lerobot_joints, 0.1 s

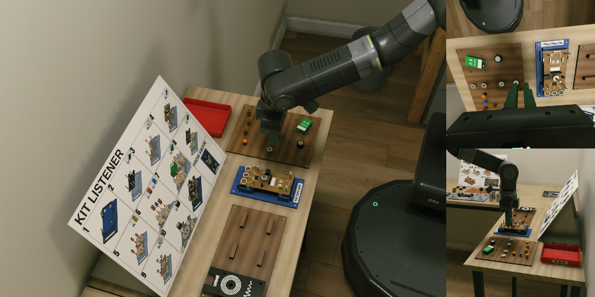R joints 61 37 77 0 67 23, 259 -493 86, 0 0 -100, 99 10 0, 11. Torso joints 369. Camera 978 -239 995, -55 -31 -78, -41 91 -8
{"j1.pos": 60.9, "j2.pos": 36.6, "j3.pos": 76.8, "j4.pos": -0.1, "j5.pos": 66.9, "j6.pos": 23.1, "grip.pos": 10, "t1.pos": 368.7}

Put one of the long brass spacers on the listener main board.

{"j1.pos": 57.0, "j2.pos": 40.2, "j3.pos": 70.4, "j4.pos": 0.1, "j5.pos": 69.5, "j6.pos": 26.9, "grip.pos": 0, "t1.pos": 368.7}
